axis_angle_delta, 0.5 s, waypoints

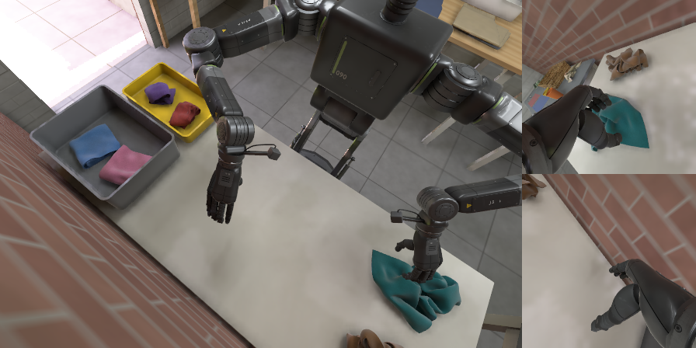R 547 -77 203, 0 0 -100, 92 39 0, 96, tips 15 -12 123, 21 105 124, 4 106 125, -12 107 121, -28 104 102. L 358 427 133, 6 5 -100, -73 -68 -7, 60, tips 15 -10 124, 21 -85 125, 4 -84 125, -13 -85 121, -27 -87 109. Base. Camera 713 95 892, -38 -21 -90, -60 79 7

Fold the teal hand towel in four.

right position: 0.0 0.0 0.0; thumb: 0.0 0.0 0.1; index: 0.0 0.0 0.0; middle: 0.0 0.0 0.0; ring: 0.0 0.0 0.0; little: 0.0 0.0 0.0
left position: -0.2 0.1 -4.1; rotation: -0.08 0.11 0.99 13.4; gripper: 6.3; thumb: 0.0 0.3 0.0; index: 0.0 -0.2 0.0; middle: 0.0 -0.2 0.0; ring: 0.0 -0.1 0.0; little: 0.0 -0.3 0.0
base: 0.0 0.0 0.0
